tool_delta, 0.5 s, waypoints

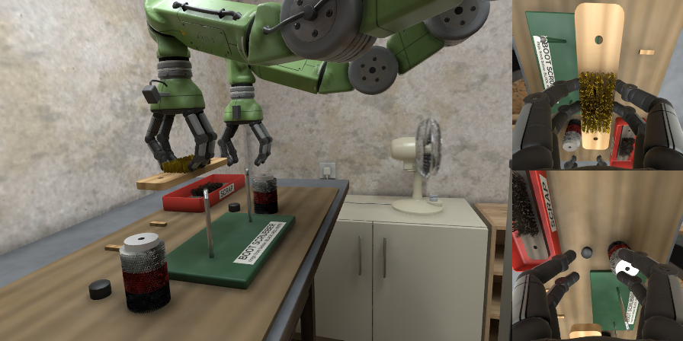R -33 130 865, -1 100 0, 94 1 -33, 57, tips 18 -37 147, 18 36 146, -18 36 146, -18 -36 147. L -141 94 637, -1 100 1, -94 -1 33, 41, tips 18 28 145, 18 -29 146, -18 -29 146, -18 27 146. Base. Camera 267, -1 18 98, 100 6 0

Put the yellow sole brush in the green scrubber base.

R475554502499500500501t500500500i500500500m500500500r500500500 L501417495502500500485t500461480i500554467m500555466r500447467 B500500500
